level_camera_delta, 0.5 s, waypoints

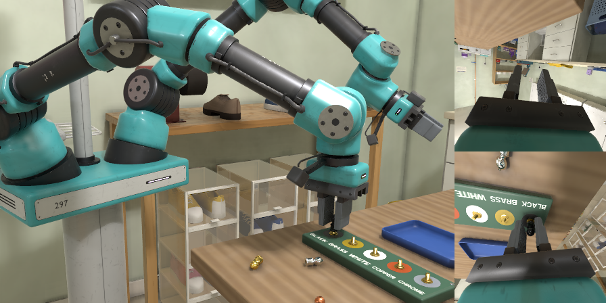R 190 287 742, 0 100 0, -76 0 65, 19. L 479 177 1020, 75 54 -39, 48 -4 88, 31. Camera 335, 0 22 98, 100 0 0

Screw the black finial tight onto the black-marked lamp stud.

R500500500500379500500 L500500500
